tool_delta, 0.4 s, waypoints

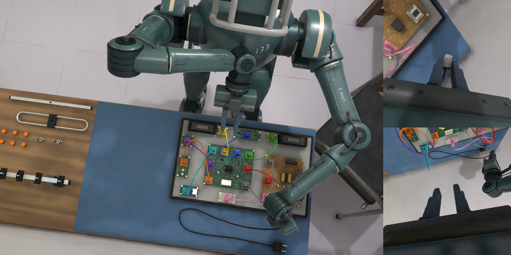R 117 1082 230, -11 69 -71, 99 0 -15, 26. L 322 1297 -51, 34 90 -28, 37 -41 -83, 17. Base. Camera 1420, 1 98 21, 100 -1 0

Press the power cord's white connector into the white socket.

R500500500 L523499481498482468483 B500500500
